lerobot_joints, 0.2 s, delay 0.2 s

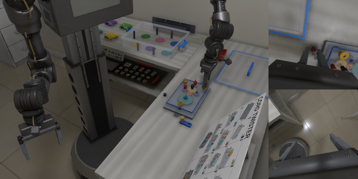R joints -12 -2 23 127 7 -100 -29, 333 -402 96, 23 -13 -97, -1 -99 13, 110. L joints 65 59 -111 95 -48 -15 -40, 391 451 30, -1 0 -100, 31 -95 0, 28. Torso joints 867. Base. Camera 954 -413 789, -63 44 -64, 60 80 -4
{"right_j1.pos": -12.4, "right_j2.pos": -2.1, "right_j3.pos": 22.8, "right_j4.pos": 126.7, "right_j5.pos": 7.3, "right_j6.pos": -99.5, "right_j7.pos": -29.4, "right_grip.pos": 100, "left_j1.pos": 65.2, "left_j2.pos": 59.2, "left_j3.pos": -111.2, "left_j4.pos": 94.8, "left_j5.pos": -48.3, "left_j6.pos": -15.4, "left_j7.pos": -39.7, "left_grip.pos": 25, "t1.pos": 867.5, "forward.pos": 0.0, "left.pos": 0.0, "turn_left.pos": 0.0}

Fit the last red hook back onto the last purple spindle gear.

{"right_j1.pos": -12.4, "right_j2.pos": -2.3, "right_j3.pos": 22.9, "right_j4.pos": 126.7, "right_j5.pos": 7.4, "right_j6.pos": -99.5, "right_j7.pos": -29.7, "right_grip.pos": 100, "left_j1.pos": 63.3, "left_j2.pos": 58.0, "left_j3.pos": -111.3, "left_j4.pos": 92.3, "left_j5.pos": -46.1, "left_j6.pos": -15.3, "left_j7.pos": -41.0, "left_grip.pos": 25, "t1.pos": 867.6, "forward.pos": 0.0, "left.pos": 0.0, "turn_left.pos": 0.0}
